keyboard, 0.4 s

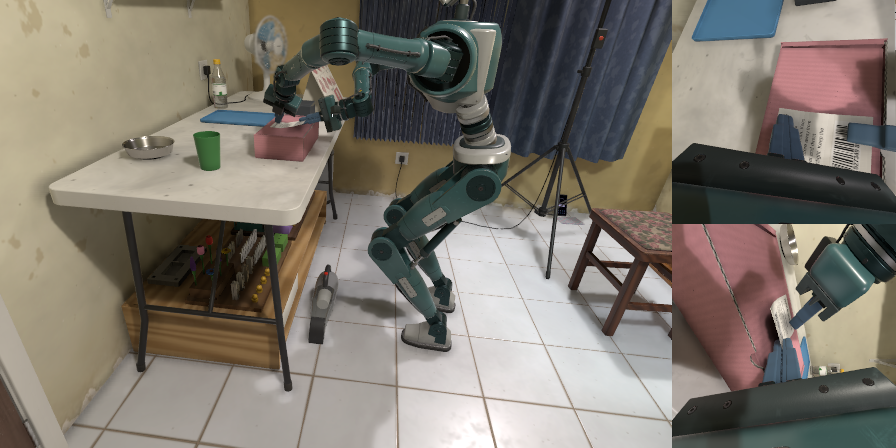R -99 320 1351, -94 31 13, -31 -95 5, 0. L -184 318 1357, -23 75 61, 92 37 -10, 0. Base. Camera 1153, 2 47 88, 100 -4 0

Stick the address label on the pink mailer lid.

R> x1 L> d24 f3 s3
